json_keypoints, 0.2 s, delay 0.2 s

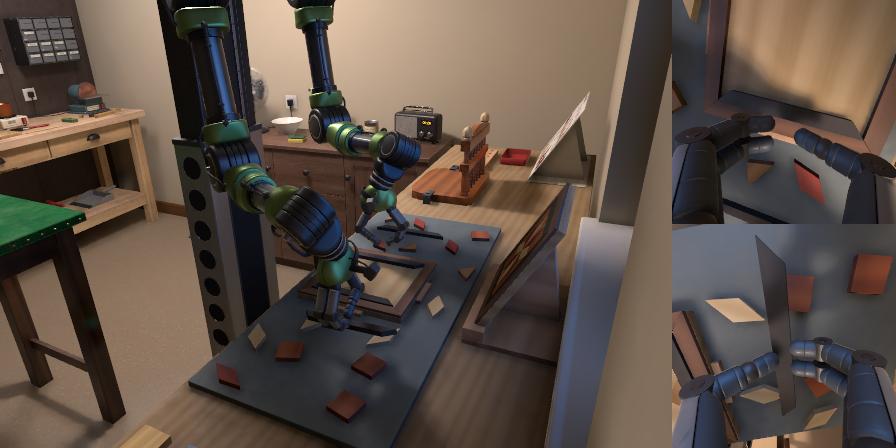R 483 -390 74, 11 -5 -99, -6 -100 5, 10, tips 0 -13 129, 12 14 131, -12 14 131. L 412 -48 63, 22 -17 -96, -97 -15 -19, 18, tips 0 19 129, 12 -17 131, -12 -17 130. Base. Camera 841 -1023 581, -46 80 -39, 87 48 -5
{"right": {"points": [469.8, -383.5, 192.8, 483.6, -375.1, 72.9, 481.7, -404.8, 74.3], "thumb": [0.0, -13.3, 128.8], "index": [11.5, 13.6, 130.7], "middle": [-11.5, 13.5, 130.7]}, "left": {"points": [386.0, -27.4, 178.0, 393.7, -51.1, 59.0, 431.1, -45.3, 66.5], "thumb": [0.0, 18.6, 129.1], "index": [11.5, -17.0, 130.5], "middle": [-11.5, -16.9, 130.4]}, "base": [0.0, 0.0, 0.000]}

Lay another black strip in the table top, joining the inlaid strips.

{"right": {"points": [436.6, -338.1, 201.3, 480.0, -346.8, 89.3, 490.4, -362.4, 96.3], "thumb": [0.0, -9.5, 126.8], "index": [11.5, 11.2, 129.6], "middle": [-11.5, 11.1, 129.5]}, "left": {"points": [361.5, 45.7, 176.6, 391.9, 24.9, 60.8, 423.1, 10.6, 77.9], "thumb": [0.0, 18.1, 129.2], "index": [11.5, -17.5, 130.5], "middle": [-11.5, -17.5, 130.4]}, "base": [-0.1, 0.0, 0.000]}
